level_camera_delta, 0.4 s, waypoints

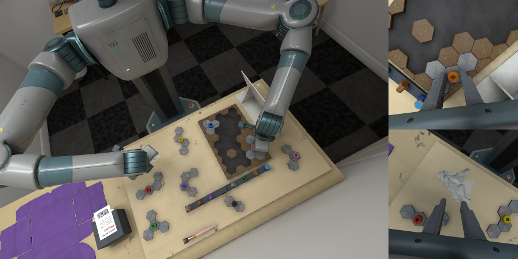R -318 744 170, -27 94 22, 63 0 77, 34. L 173 822 244, 0 100 0, 19 0 98, 33. Base. Camera 1700, -13 91 38, 99 14 0

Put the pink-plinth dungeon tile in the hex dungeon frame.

R500500500500500500500 L522444494500487500510 B500500500
